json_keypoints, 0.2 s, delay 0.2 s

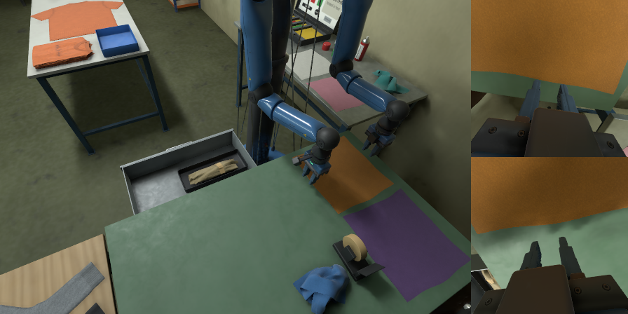R 453 -129 209, -1 -1 -100, 100 2 -1, 33. L 447 191 210, -1 0 -100, -100 -2 1, 31. Base. Camera 812 -635 1007, -56 28 -78, 43 90 2
{"right": {"points": [453.5, -127.9, 328.7, 426.4, -129.2, 208.9, 479.0, -128.3, 208.5]}, "left": {"points": [447.6, 190.8, 329.7, 421.5, 190.8, 209.8, 472.3, 191.7, 209.5]}, "base": [0.0, 0.0, 0.000]}

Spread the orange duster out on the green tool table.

{"right": {"points": [463.0, -93.2, 308.3, 436.7, -94.6, 188.3, 489.3, -92.8, 188.3]}, "left": {"points": [454.2, 189.5, 308.3, 429.2, 189.1, 188.2, 480.0, 190.7, 188.4]}}
